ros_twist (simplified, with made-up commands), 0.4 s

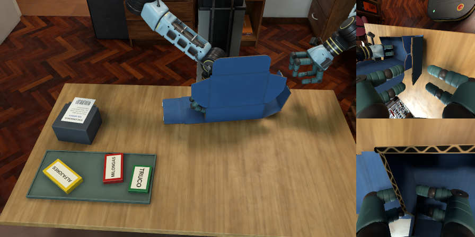R 473 -89 -5, 1 -8 -100, -11 99 -8, 0, tips 19 -7 107, 19 6 106, -19 6 106, -19 -8 107. L 441 208 125, 7 -64 -76, -8 76 -65, 37, tips 19 27 111, 19 -26 111, -19 -26 111, -19 26 111. Base. Camera 1279 -147 802, -69 -4 -73, -3 100 -2

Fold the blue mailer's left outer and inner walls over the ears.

right_twist: {linear: {x: 0.000, y: 0.000, z: 0.000}, angular: {x: 0.00, y: 0.00, z: 0.00}}
right_gripper: {position: 0.000}
right_thumb: {thumb_x: 0.000, thumb_y: 0.000, thumb_z: 0.000}
right_index: {index_x: 0.000, index_y: 0.000, index_z: 0.000}
right_middle: {middle_x: 0.000, middle_y: 0.000, middle_z: 0.000}
right_ring: {ring_x: 0.000, ring_y: 0.000, ring_z: 0.000}
left_twist: {linear: {x: -0.002, y: 0.014, z: -0.005}, angular: {x: 0.00, y: 0.00, z: 0.00}}
left_gripper: {position: 0.037}
left_thumb: {thumb_x: 0.000, thumb_y: 0.000, thumb_z: 0.000}
left_index: {index_x: 0.000, index_y: 0.000, index_z: 0.000}
left_middle: {middle_x: 0.000, middle_y: 0.000, middle_z: 0.000}
left_ring: {ring_x: 0.000, ring_y: 0.000, ring_z: 0.000}
cmd_vel: {linear: {x: 0.000, y: 0.000}, angular: {z: 0.000}}
